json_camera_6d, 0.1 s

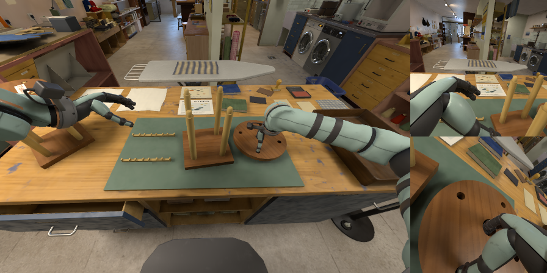R 228 37 593, -9 84 53, 30 -48 82, 63, tips 12 3 105, 17 80 107, 4 77 105. L -200 -62 364, 73 27 63, 28 72 -64, 70, tips 12 2 104, 18 -81 105, 3 -80 105. Camera 512, 0 -66 -75
{"right": {"position": [0.228, 0.037, 0.593], "rotation": [-0.949, -0.236, 0.207, 0.300, -0.484, 0.822], "gripper": 0.063, "thumb": [0.012, 0.003, 0.105], "index": [0.017, 0.080, 0.107], "middle": [0.004, 0.077, 0.105]}, "left": {"position": [-0.200, -0.062, 0.364], "rotation": [0.623, -0.638, -0.452, 0.276, 0.720, -0.637], "gripper": 0.070, "thumb": [0.012, 0.002, 0.104], "index": [0.018, -0.081, 0.105], "middle": [0.003, -0.080, 0.105]}}

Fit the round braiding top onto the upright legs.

{"right": {"position": [0.228, 0.038, 0.594], "rotation": [-0.949, -0.236, 0.207, 0.300, -0.484, 0.822], "gripper": 0.068, "thumb": [0.013, 0.001, 0.104], "index": [0.018, 0.083, 0.105], "middle": [0.004, 0.078, 0.105]}, "left": {"position": [-0.200, -0.062, 0.364], "rotation": [0.623, -0.639, -0.452, 0.276, 0.720, -0.637], "gripper": 0.070, "thumb": [0.012, 0.002, 0.104], "index": [0.018, -0.081, 0.105], "middle": [0.003, -0.080, 0.105]}}
